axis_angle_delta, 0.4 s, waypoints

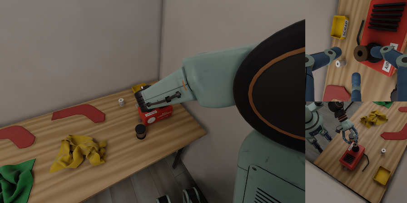R 519 115 194, 71 -11 -70, -69 11 -71, 57, tips 0 -37 147, 32 18 146, -31 18 146. Camera 55 192 657, 68 -16 -72, -23 -97 0

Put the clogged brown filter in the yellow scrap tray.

position: 2.0 -0.8 -3.7; rotation: -0.23 -0.97 0.00 2.5; gripper: 5.7; thumb: 0.0 0.0 0.0; index: 0.0 0.0 0.0; middle: 0.0 0.0 0.0
